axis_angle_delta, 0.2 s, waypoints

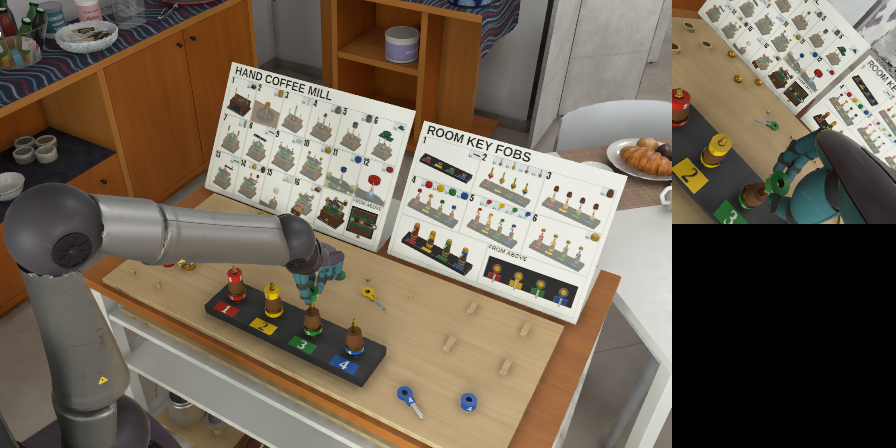R 480 27 963, 0 0 -100, 90 43 0, 18, tips 15 30 124, 24 65 125, 6 62 125, -10 42 56, -22 42 51. Base. Camera -104 -610 1783, 56 55 -61, 69 -72 -1

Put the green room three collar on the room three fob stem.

position: 0.0 -0.1 -1.0; rotation: -0.01 -0.40 0.92 1.7; gripper: 0.4; thumb: 0.2 2.0 -0.6; index: -0.2 -1.0 -0.3; middle: 0.0 -0.9 -0.4; ring: 0.0 0.0 0.0; little: 0.0 0.0 0.0
base: 0.0 0.0 0.0
